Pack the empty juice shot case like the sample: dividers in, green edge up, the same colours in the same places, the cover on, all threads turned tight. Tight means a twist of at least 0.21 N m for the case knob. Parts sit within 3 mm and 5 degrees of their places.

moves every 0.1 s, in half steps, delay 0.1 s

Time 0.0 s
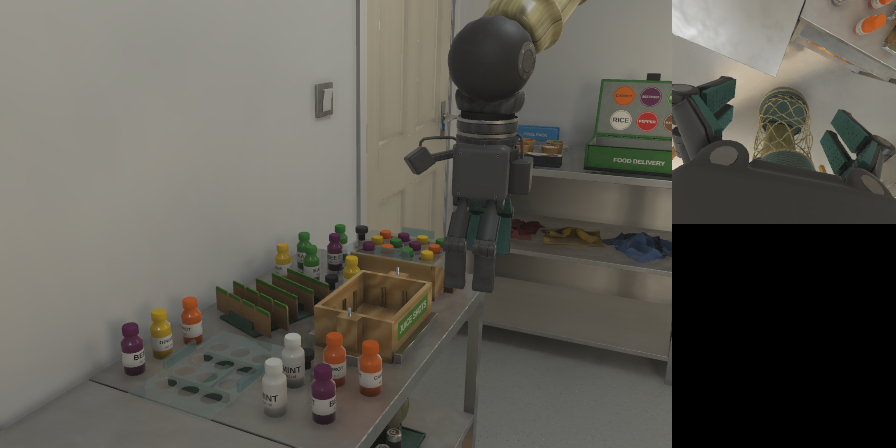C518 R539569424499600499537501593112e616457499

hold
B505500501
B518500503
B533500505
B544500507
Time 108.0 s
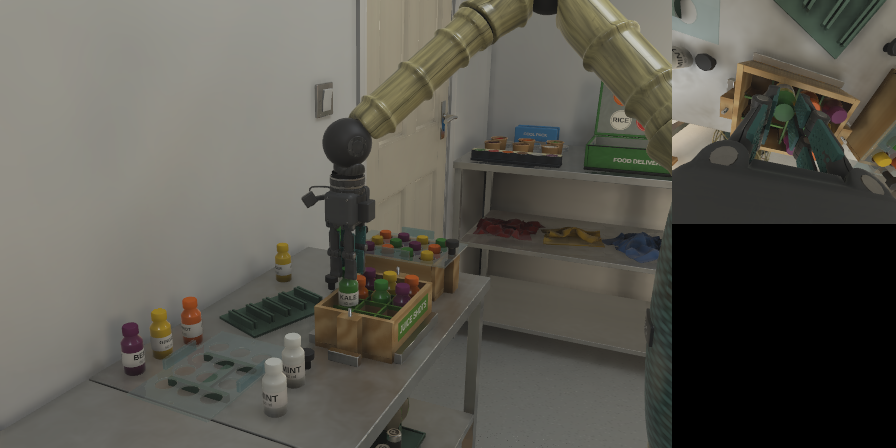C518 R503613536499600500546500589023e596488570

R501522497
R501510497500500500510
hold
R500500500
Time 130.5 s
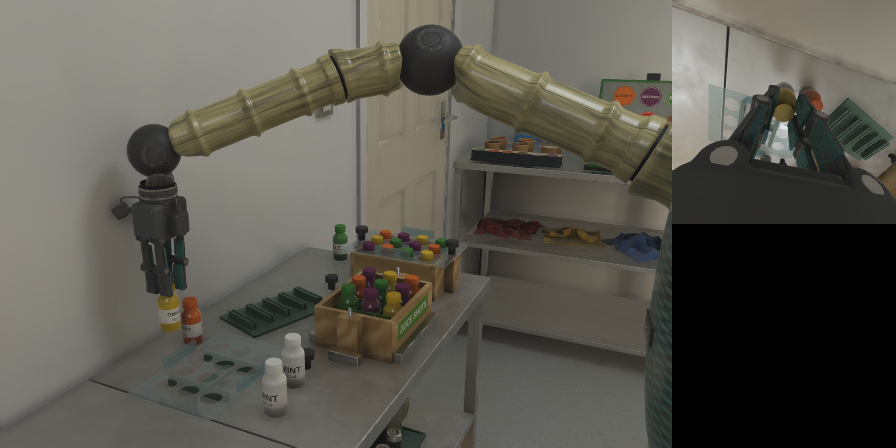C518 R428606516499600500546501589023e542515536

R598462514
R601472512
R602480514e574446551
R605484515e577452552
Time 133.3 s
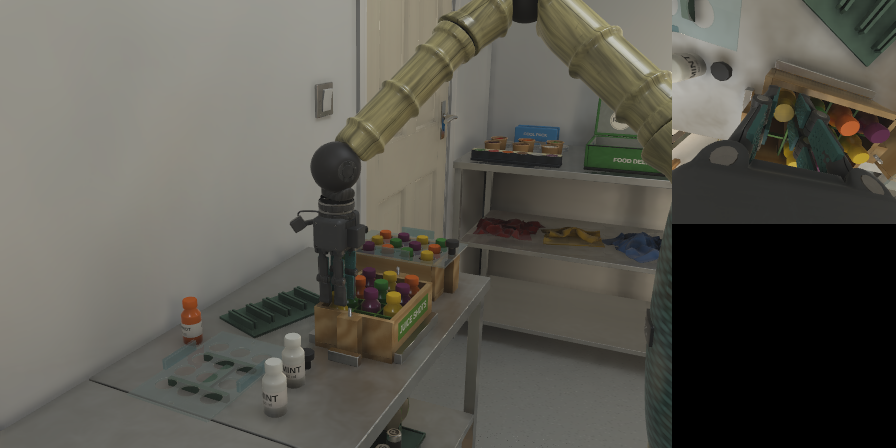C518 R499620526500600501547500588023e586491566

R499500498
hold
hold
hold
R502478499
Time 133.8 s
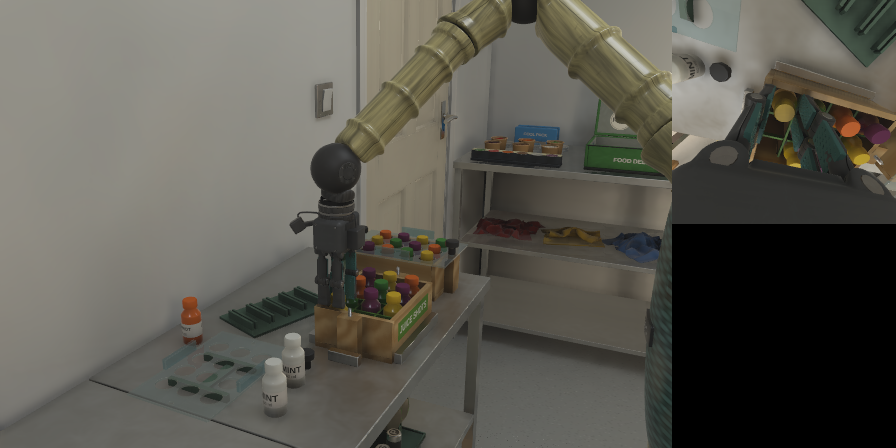C518 R499620526499600501547500589033e586491566

R496454500500500500503
R472440499
R444444500497500499504
R415464502e459516487
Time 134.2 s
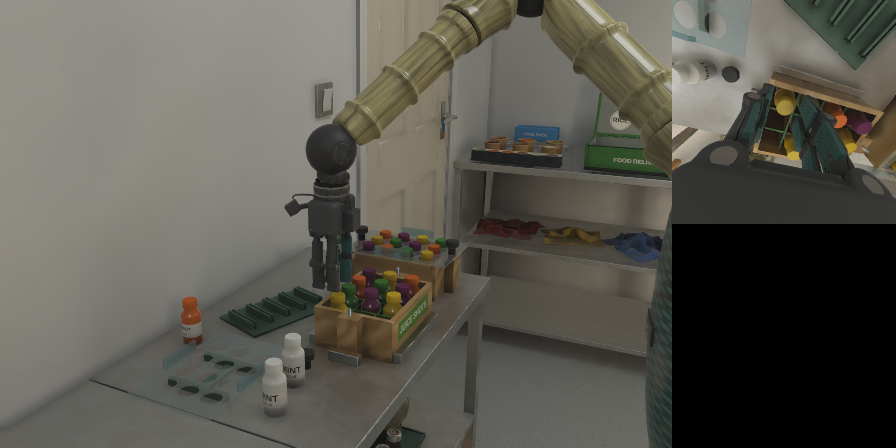C518 R493609526499600500546500589037e587488564

R402488502e438530481
R394500501e428536475
R394502501501500502504e428540470
R394502501e429540467
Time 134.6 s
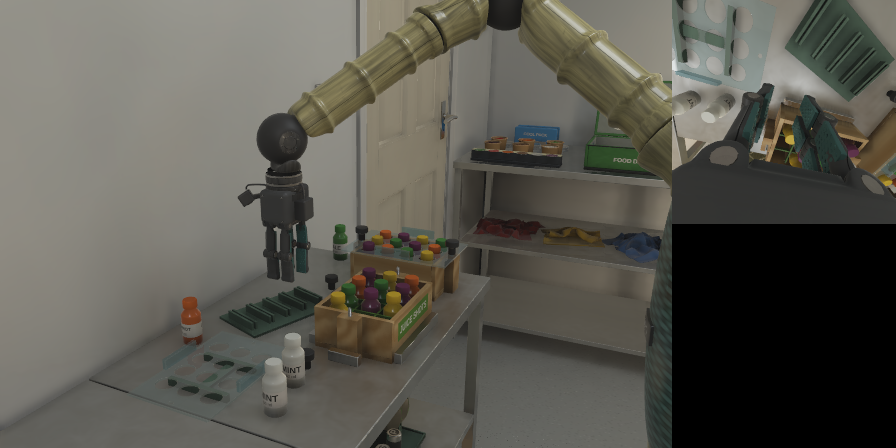C518 R471608527500600500546500589041e572496559

R394502501e430544466
R393500502
R393502502
R397504502499500503500
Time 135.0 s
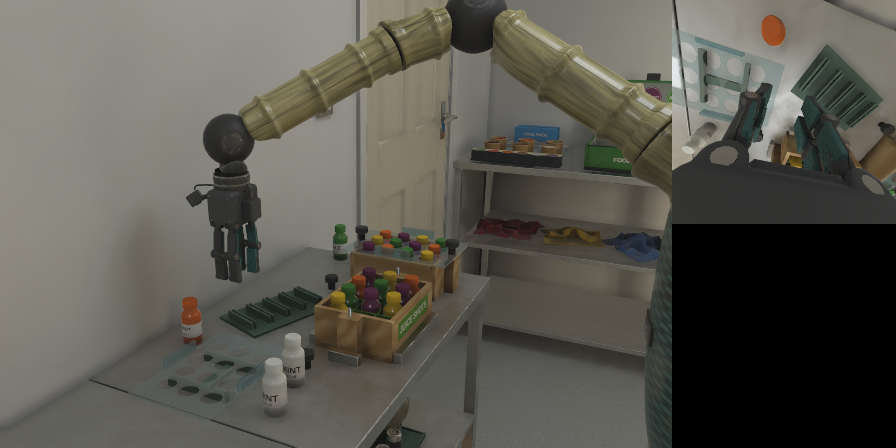C518 R448608527500600500547500589041e557506550

R402510502e432564461
R422524502
R449538502
R476534501501500502500
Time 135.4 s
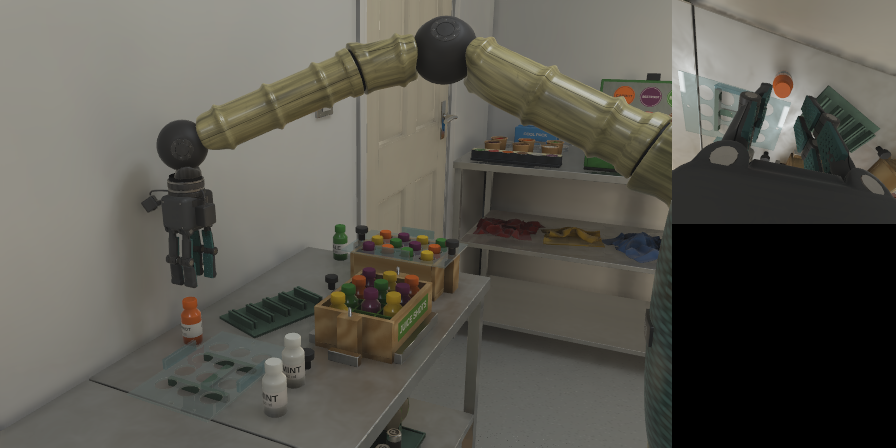C518 R431612528500600499547501589041e545518543

R495522498
R502512499
hold
hold
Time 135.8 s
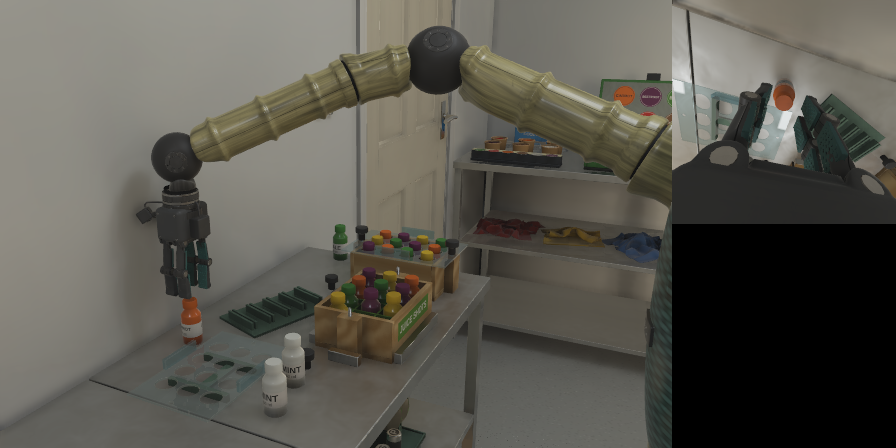C518 R431616528500600499546501589041e543520542

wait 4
R500500500
hold
hold
R500516500
R500532500
R500536500
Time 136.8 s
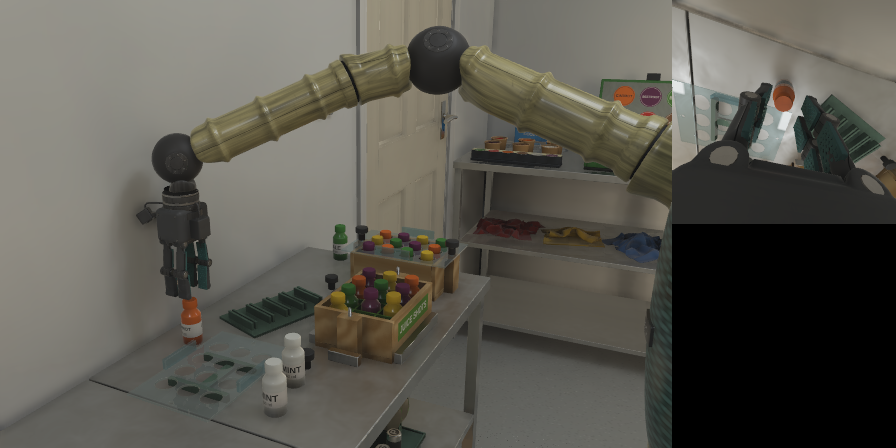C518 R431617528499600499547501589041e543520543

R499526498
R501514497
hold
hold
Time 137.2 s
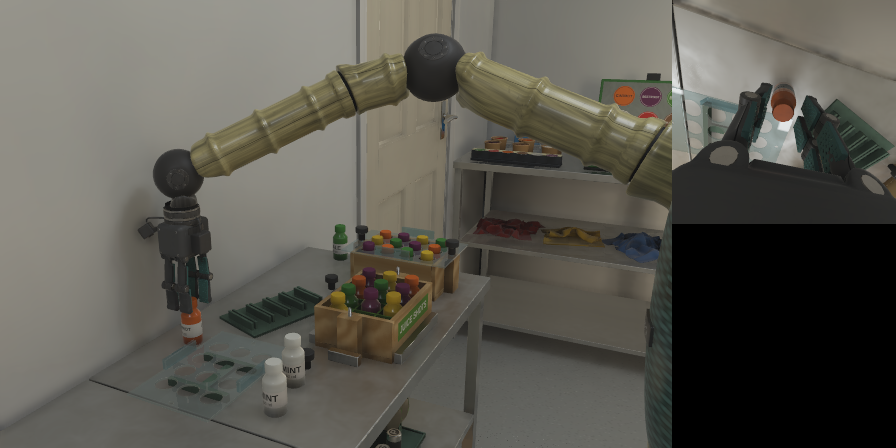C518 R430623528499600499546501589041e542523542

R500498500500500500478
hold
hold
hold
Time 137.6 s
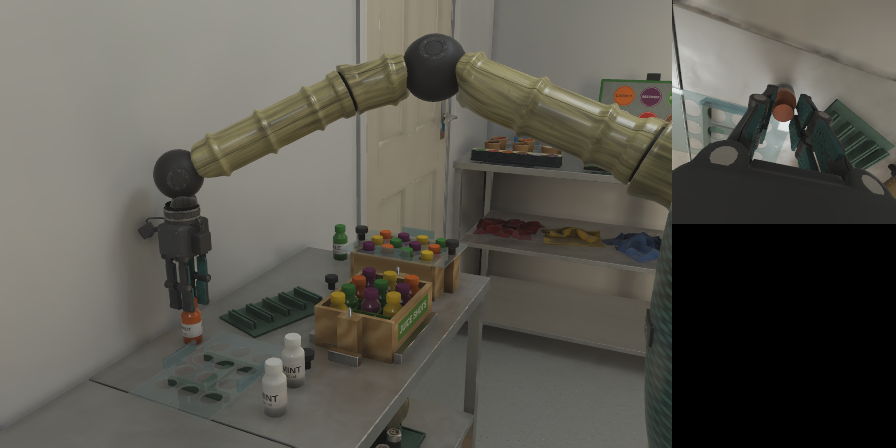C518 R430623528499600499546501589024e542523542

hold
hold
R502476499e507492505
R506448499e515476508
R521420498e528450510
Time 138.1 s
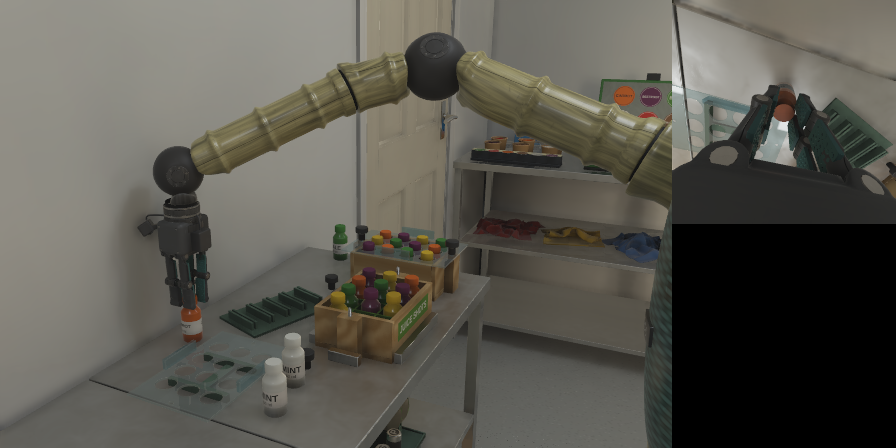C518 R431618528499600499546501589023e544521543

R541408497e542434516
R564412493e559424526
R582428493e569426532
R596444493e578428536
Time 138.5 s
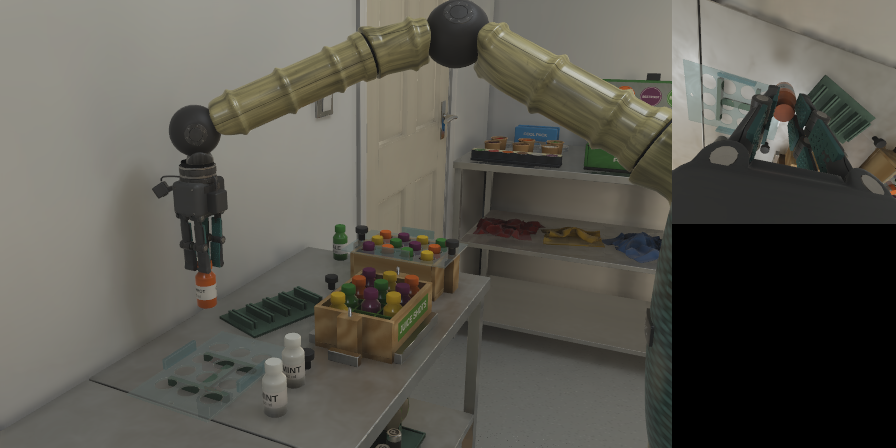C518 R444600527499600499546501589023e556505548

R604458491e580436537
R607468489e582442536
R609476488e581448534
R612482489e583454533
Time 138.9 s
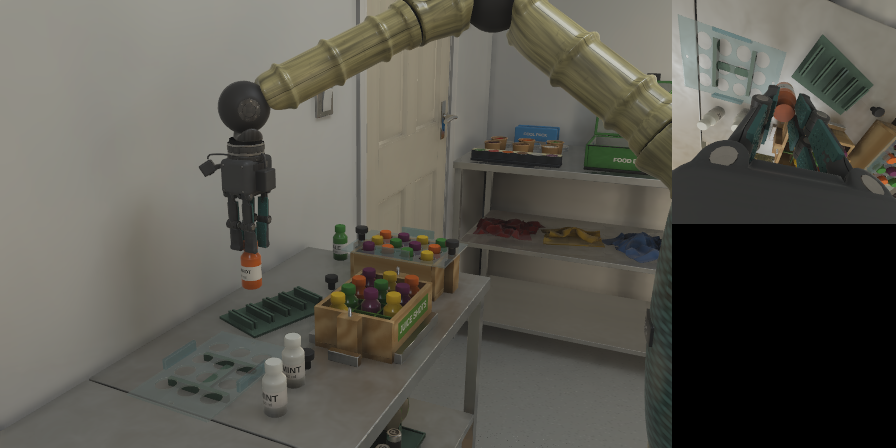C518 R466593524498600499546501589023e574491556

R613486491e582460532
R614490490e583464529
R614494490e582468527
R612502489e577476527
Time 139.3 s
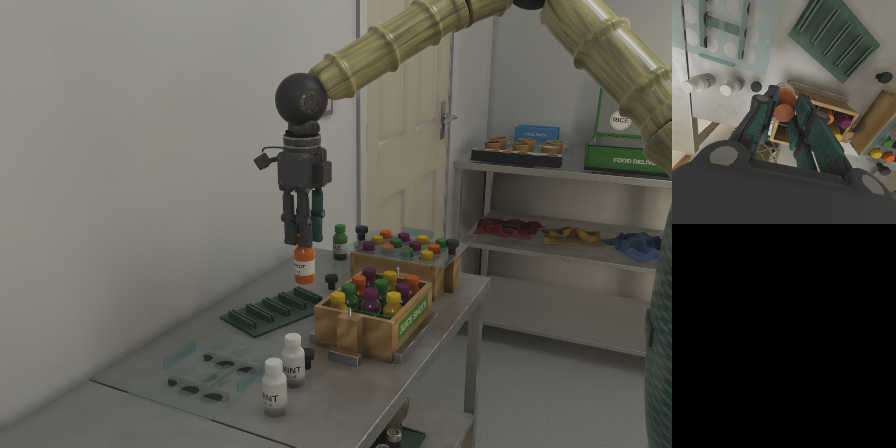C518 R487591522498600499546502589023e588485561

R605512490e569482525
R581534491e543494518
R552548495e515504512
R523546497501500497500e495508507
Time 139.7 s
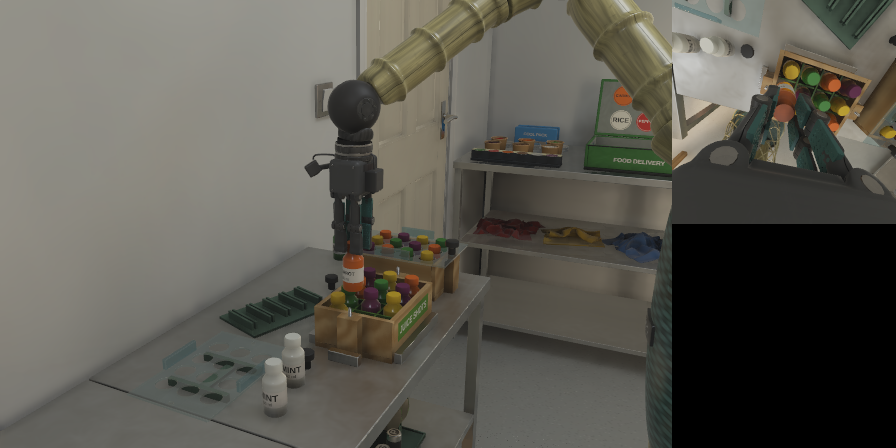C518 R508597521499600499546501589023e602481567

R505528497
R502512499
R502502499
hold
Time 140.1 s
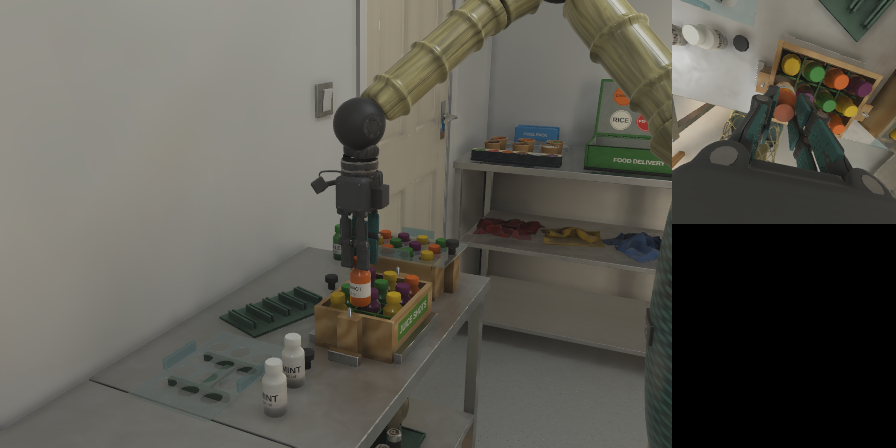C518 R509601520500600499546501589023e601482567

hold
hold
R501520497501500502500
R501544497
R499564498e468520499
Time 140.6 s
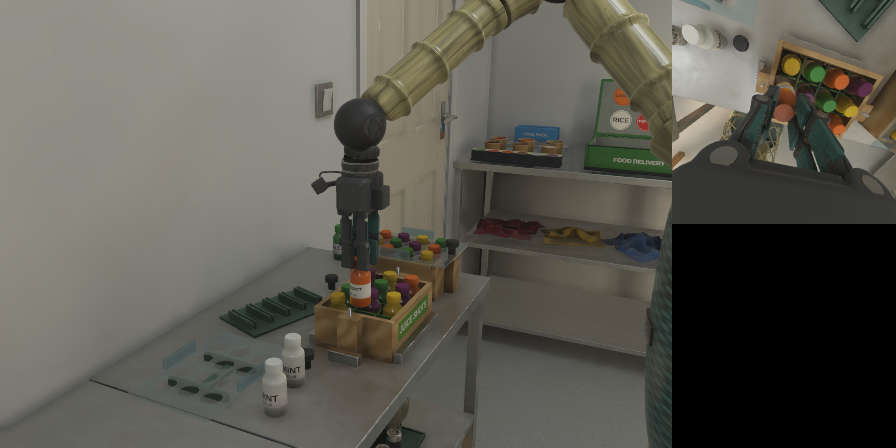C518 R509604520499600500546501589023e599483566

R499572498e462526502
R500562500e466522500
R500542500e477514499
R501522497e487508498
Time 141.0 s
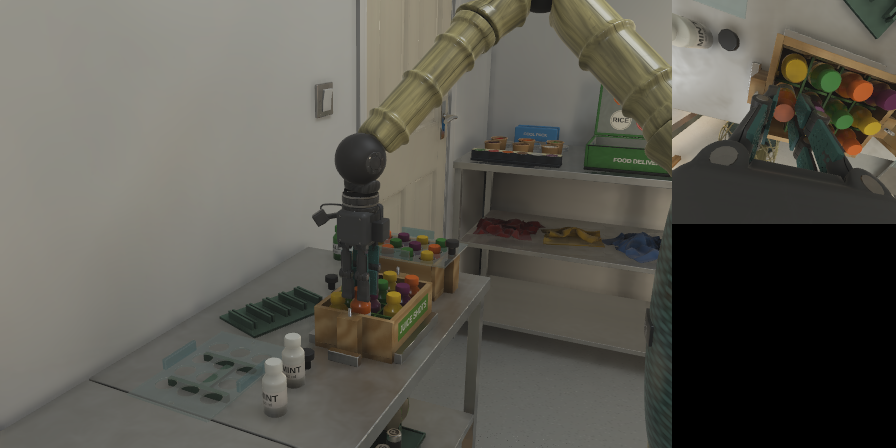C518 R509618520499600500546501589023e592487566

R501512497500500500510e493504499
Re497502499
hold
hold
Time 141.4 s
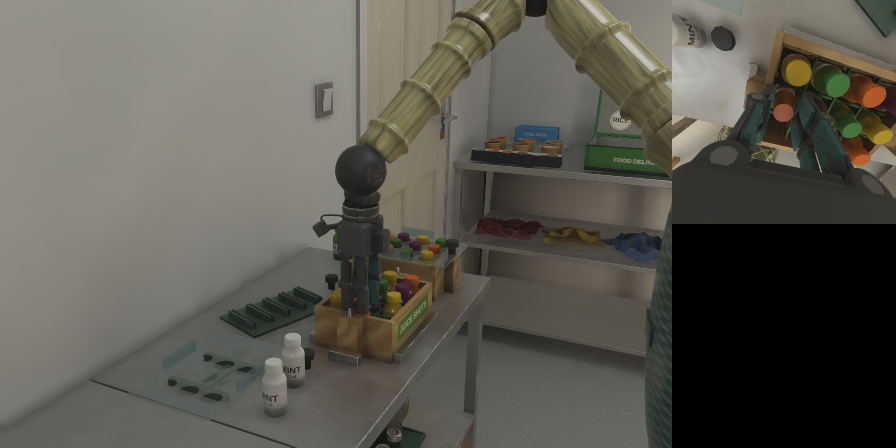C518 R509620520499600499546501589034e591488566

hold
hold
R500476500
R500452504
R499434528e546488519
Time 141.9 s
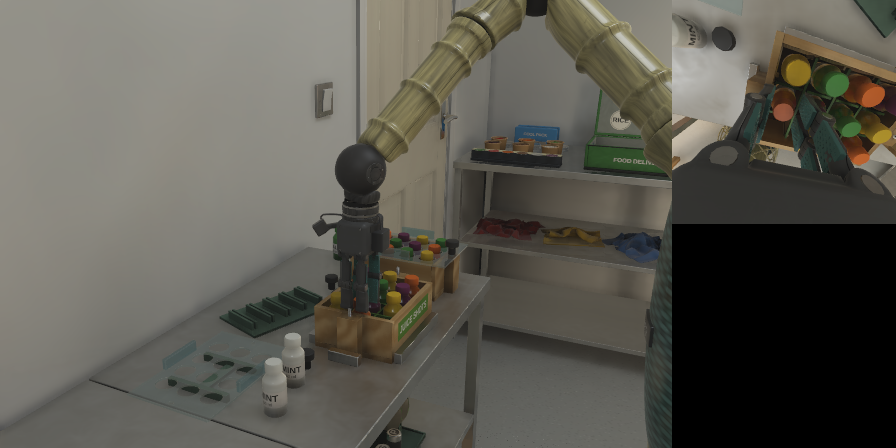C518 R508617520499600499546501589034e594486566

R496434556e555498532
R493456585e553512540
R492480601500500500503e546524541
R492494606e537530541
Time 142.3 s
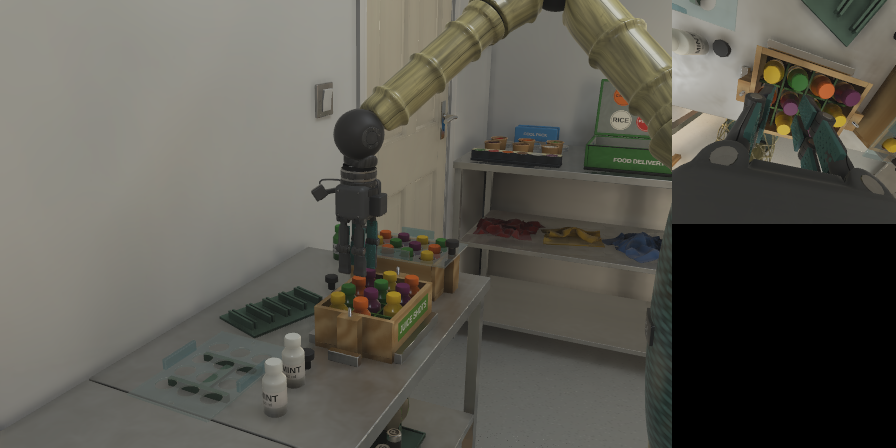C518 R508606534499600499546501589034e605488574

R490498607e531530538
R490500607e527530533
R492500606e523530531
R493500607e522530529
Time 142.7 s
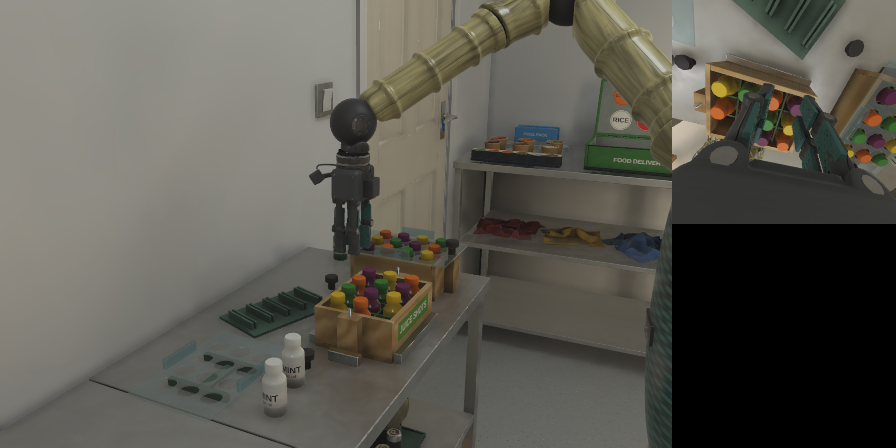C518 R506605557499600499546502589037e612495583

R491500608502500499504e516530526
R490500607e512530523
R490500607502500499504e511528521
R491500604e505528518
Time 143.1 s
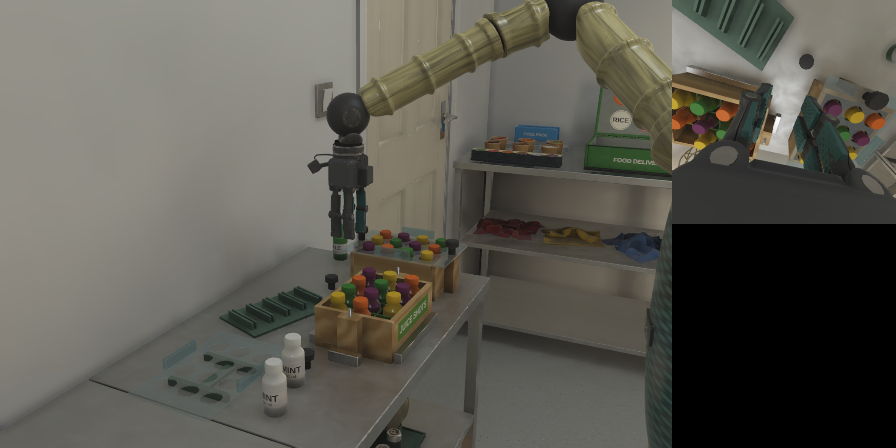C518 R504605581499600499546501589041e615502588

R490498605e502528517
R491498604
R492500606
R491500604501500502500
